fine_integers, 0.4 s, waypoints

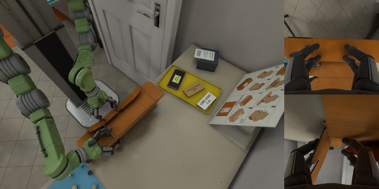R 621 -117 835, 11 85 -52, -99 4 -14, 55, tips 18 -36 147, 18 35 146, -18 36 147, -18 -36 147. L 506 -49 846, 36 -2 -93, 4 100 0, 64, tips 18 40 147, 18 -40 147, -18 -39 146, -18 40 147. Base. Camera 872 -138 1578, -36 34 -87, 74 68 -4
62129,-11671,83472,-15866,15338,7429,5486,1822,-3571,14672,1842,3515,14620,-1842,3567,14682,-1842,-3645,14656,50617,-4935,84627,527,27720,-148,6392,1827,4026,14669,1842,-3966,14666,-1842,-3884,14634,-1842,4047,14650,0,0,0

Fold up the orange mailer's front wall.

61778,-11592,82273,-16065,15207,7272,5802,1821,-3632,14670,1842,3751,14731,-1842,3602,14686,-1842,-3041,14519,47704,-4018,86279,406,27962,-51,6432,1827,4043,14669,1842,-3997,14668,-1842,-3975,14677,-1842,3975,14677,-10,-5,3
